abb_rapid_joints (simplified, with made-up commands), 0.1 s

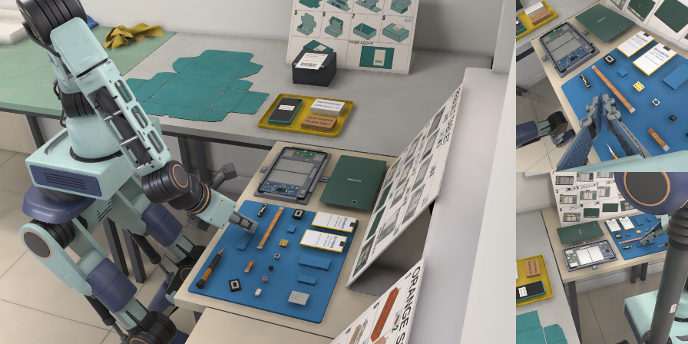R joints 56 37 25 121 40 41 -135, 440 -70 818, 26 59 -77, 92 -40 0, 5. Torso joints 283. Base. Camera 889 -959 1642, -35 75 -57, 93 37 -8
MoveAbsJ [55.9,37.2,24.7,120.5,39.7,40.6,-135.2], v10, fine, tool0;
g_MoveTo 4.9;
Set_torso [283.0];
Set_base [0.0,0.0,0.0];

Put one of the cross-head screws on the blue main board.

MoveAbsJ [55.9,37.6,24.7,120.5,39.7,40.3,-135.4], v20, fine, tool0;
g_MoveTo 7.4;
